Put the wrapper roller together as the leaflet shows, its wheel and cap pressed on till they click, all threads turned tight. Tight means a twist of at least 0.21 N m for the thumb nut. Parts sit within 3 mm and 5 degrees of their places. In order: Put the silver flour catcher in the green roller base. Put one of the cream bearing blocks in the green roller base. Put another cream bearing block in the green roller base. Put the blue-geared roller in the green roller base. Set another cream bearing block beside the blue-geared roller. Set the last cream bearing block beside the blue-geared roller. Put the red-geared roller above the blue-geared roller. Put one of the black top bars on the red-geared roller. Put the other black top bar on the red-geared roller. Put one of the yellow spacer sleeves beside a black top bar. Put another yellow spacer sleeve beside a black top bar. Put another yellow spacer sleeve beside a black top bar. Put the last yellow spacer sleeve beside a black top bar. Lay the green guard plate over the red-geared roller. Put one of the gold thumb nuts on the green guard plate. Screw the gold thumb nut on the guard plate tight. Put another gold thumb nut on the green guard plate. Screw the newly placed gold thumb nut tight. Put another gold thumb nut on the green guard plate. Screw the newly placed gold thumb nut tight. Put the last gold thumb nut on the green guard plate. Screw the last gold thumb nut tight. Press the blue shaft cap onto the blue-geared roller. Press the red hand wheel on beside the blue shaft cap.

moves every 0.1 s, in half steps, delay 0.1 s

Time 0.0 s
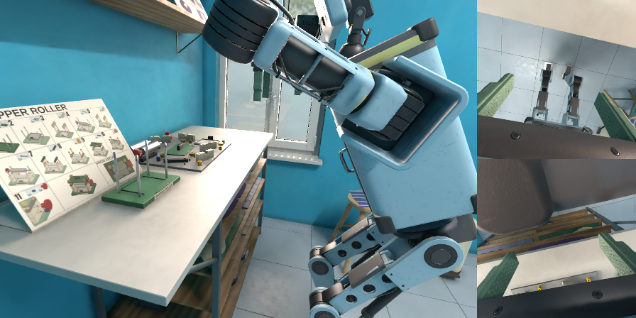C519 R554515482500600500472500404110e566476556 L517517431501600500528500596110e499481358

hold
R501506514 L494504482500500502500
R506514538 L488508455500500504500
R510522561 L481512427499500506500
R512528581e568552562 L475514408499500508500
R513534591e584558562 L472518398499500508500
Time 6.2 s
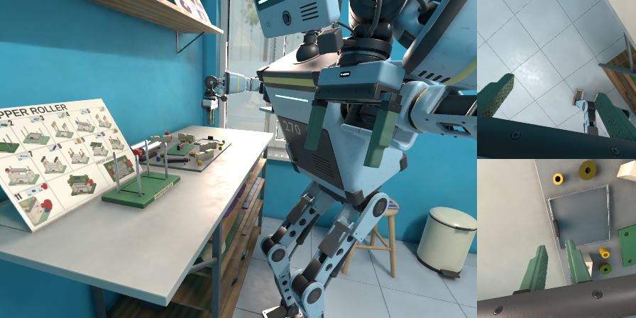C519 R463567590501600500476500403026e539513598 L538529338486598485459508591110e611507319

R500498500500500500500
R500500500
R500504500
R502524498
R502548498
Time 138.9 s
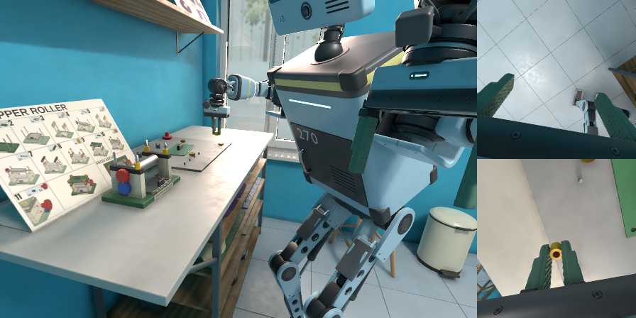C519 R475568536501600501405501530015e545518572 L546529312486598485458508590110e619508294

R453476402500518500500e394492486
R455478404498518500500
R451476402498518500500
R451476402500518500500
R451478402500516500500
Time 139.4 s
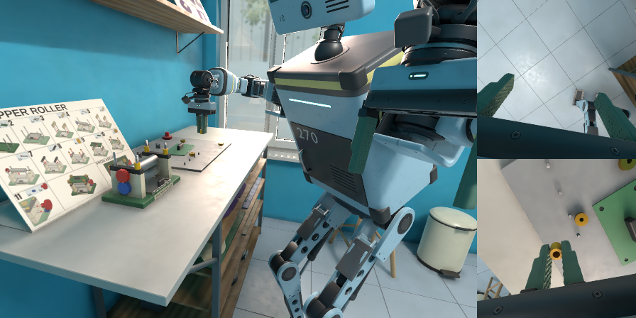C519 R461562510501600500411501546015e515515567 L546529312486598484458508590110e619508294

R453478404500516502500
R453476404500518502500
R453476404498518500500
R451476404498518500500e419482425
R451476404500516500500e426478421
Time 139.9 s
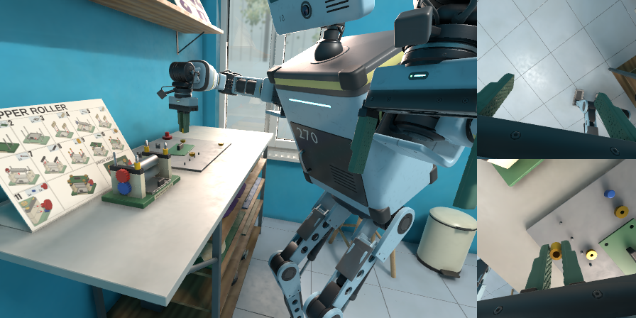C519 R447555484501600500420501560015e488512551 L546529312486598484458508590110e619508294

R453476404500516502500
R453478404500518502500
R451476404500518502500
R451476404498516500500
R453476404498516500500
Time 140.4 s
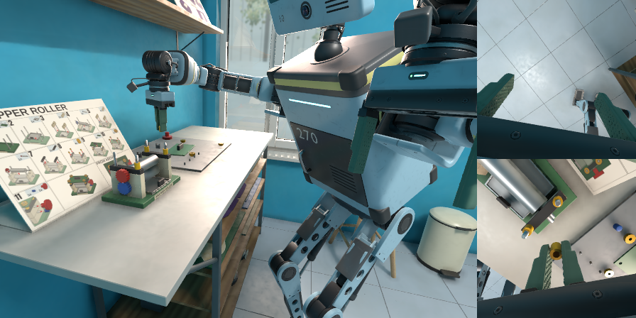C519 R433549458501600501431500572015e470507527 L546529312486598484458508590110e619508294

R453478404500518502500
R453478404500518502500
R451476404500516502500e483476389
R451478408500516502500e493476384
R453478410500516502500
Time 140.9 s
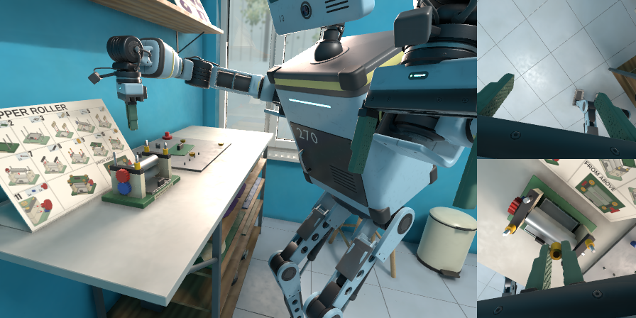C519 R420542432501600501444500583015e461502497 L546529312486598484458508590110e619508294

R463492429500512502500
R478514458500508502500
R489522485
R496512496
R498502500498500500500
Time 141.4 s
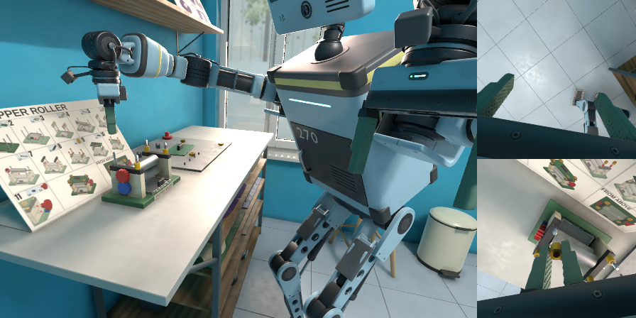C519 R413543418500600501451499587015e462500475 L546529312486598485458508590110e619508294

hold
hold
R502516500
R504532498
R504538498
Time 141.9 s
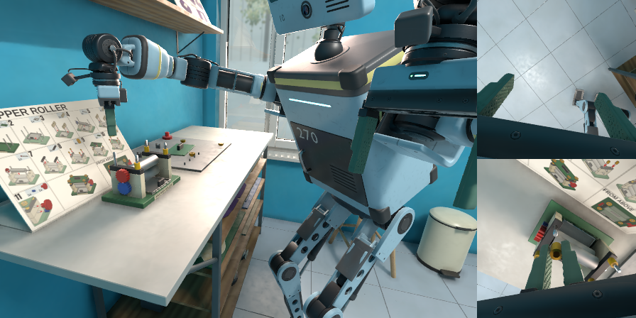C519 R413545418500600500451500587015e462501476 L546529312486598485458508590110e619507294

R502534498
R500532500
R500532500
R500526500
R500520500
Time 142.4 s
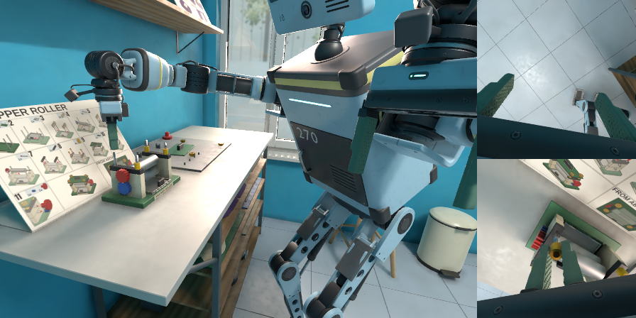C519 R413555418500600500451500587015e461506477 L546529312486598485458508590110e619508294

R498520500
R500522500
R500522500
R500518500
R500510500
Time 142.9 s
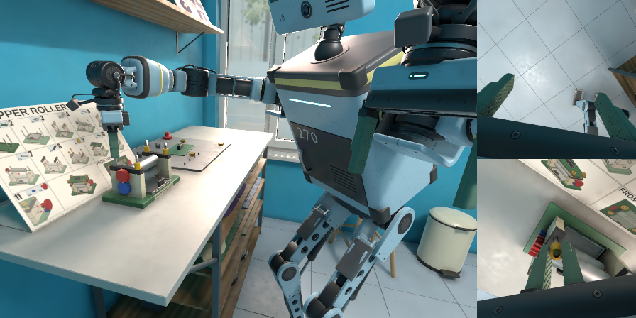C519 R413560418500600500451500587015e461509478 L546529312486598485458508590110e619508294

hold
R500500500
hold
R500502500
R500510500
R500518500
R500522500
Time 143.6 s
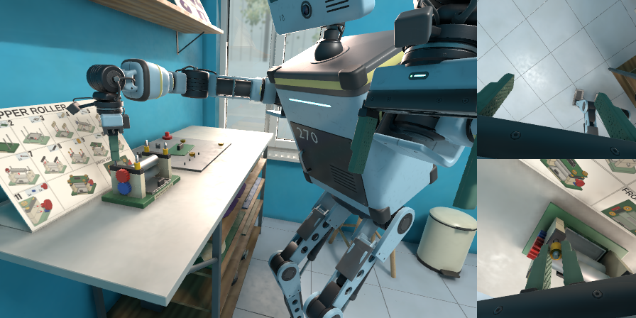C519 R413563418500600500451500587015e461510478 L546529312486598485458508590110e619508294

R500522500
R500514500
hold
hold
R500502500500500500512
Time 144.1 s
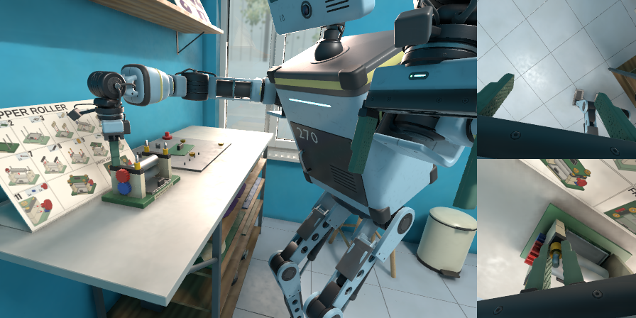C519 R413566418500600500451500587015e461512478 L546529312486598485458508590110e619508294

hold
R500500500
hold
R500486500
R500464500
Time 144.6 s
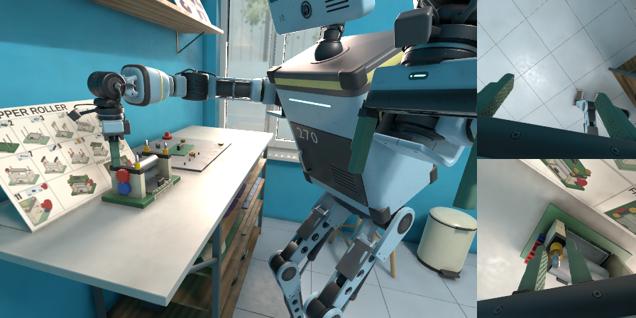C519 R413566418500600501451500587027e461512478 L546529312486598485458508590110e619508294

R500438502
R501418508
R505424532500494500506
R510452565500484500500
R511482591502480498509
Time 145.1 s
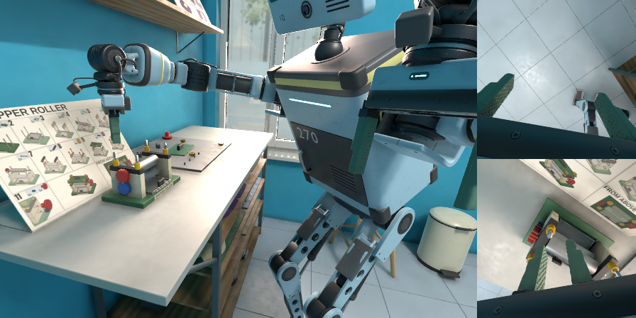C519 R414549423500600500448499585032e461504481 L546529312486598485458508590110e619507294

R512500601500480498500
R514510601500480500500
R516516601500476500500e516506601
R513518599500474500500
R513518599500474500500
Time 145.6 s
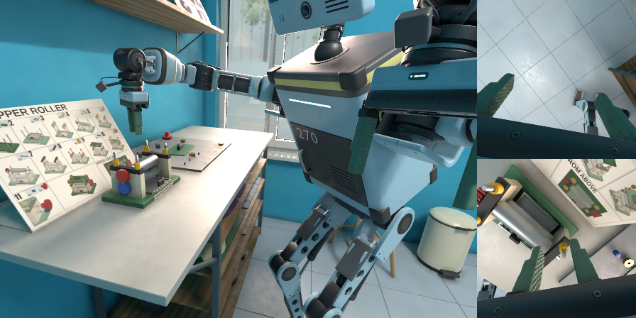C519 R418550450500600500431500572036e463505508 L546529312486598485458508590110e619508294

R513518599502476498500
R514520601502476498500
R513520599500476500500
R513520599500478500500
R513520599500478500500
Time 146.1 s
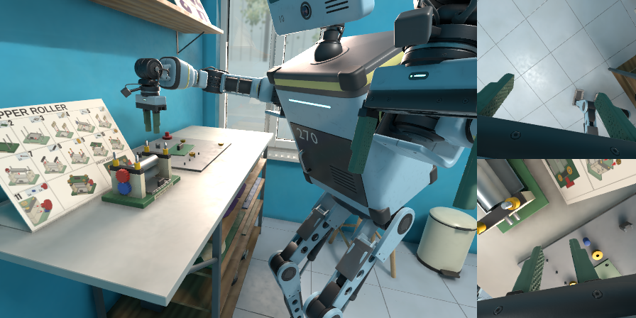C519 R423555477500600500416500554036e472509532 L546529312486598485458508590110e619508294

R513520599500478500500
R513520599502478500500
R511520599502476500500
R513520599500476500500
R514520601500478500500
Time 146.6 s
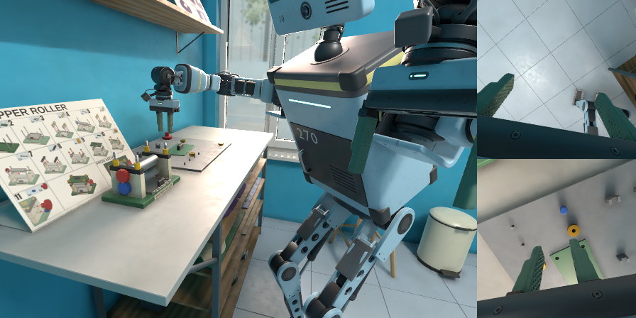C519 R426560502500600501407500537036e486513549 L546529312486598485458508590110e619508294

R513518599500478500500
R513520599500478500500
R513518591502478500500
R509514577502482500500
R507510552500488500500
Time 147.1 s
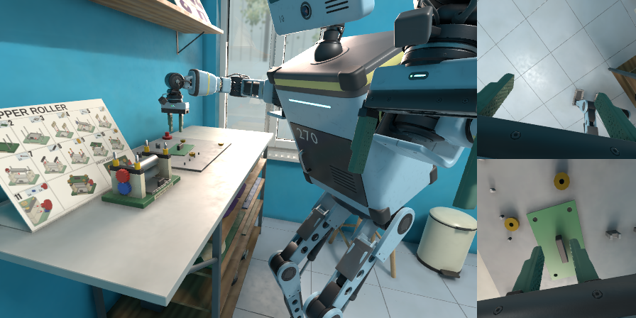C519 R431566531500600501401500515036e500514560 L546529312486598485458508590110e619508294

R502504524500494500500
R501502506
hold
R500500498
hold
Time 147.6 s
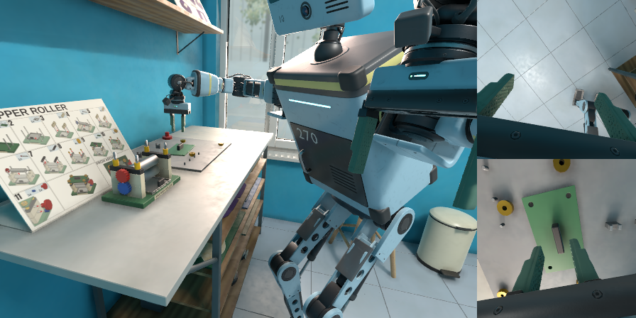C519 R432567536500600501401500511036e504514562 L546529312486598485458508590110e619508294

R500504500
R500524500
R502550500
R502570500
R500576502502502500500
R500570502
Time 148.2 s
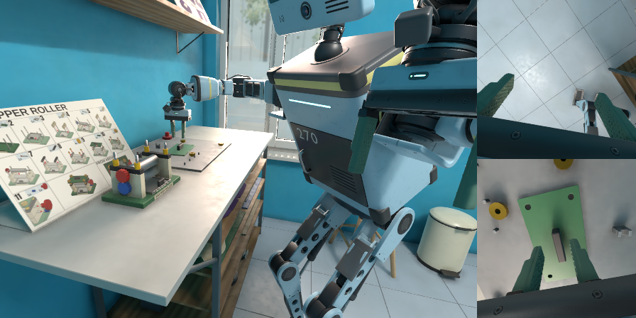C519 R432576536500600501401500511036e503515562 L546529312486598485458508590110e619508294

R500556500500500500500
R500532500
hold
hold
R502500500500500500464
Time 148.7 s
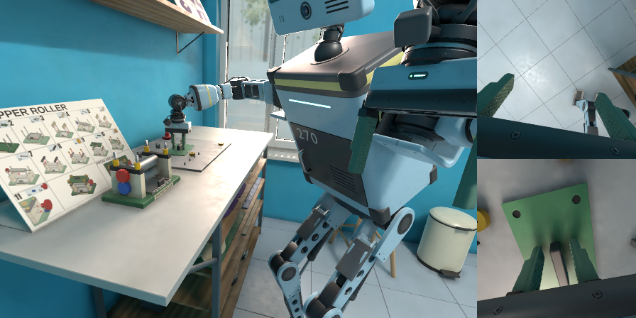C519 R432588536501600502401500512036e502516561 L546529312486598485458508590110e619508294

hold
R500500500
hold
R500496500
R500472500
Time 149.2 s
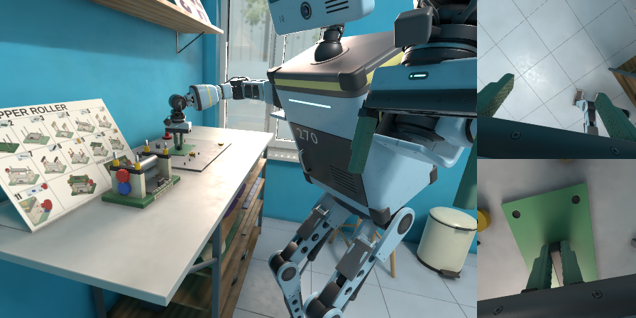C519 R432588536500600501401500512014e502516561 L546529312486598485458508590110e619508294

R498444498
R497418488
R496406474
R489418445500502500500
R482438417500504500500e455492474
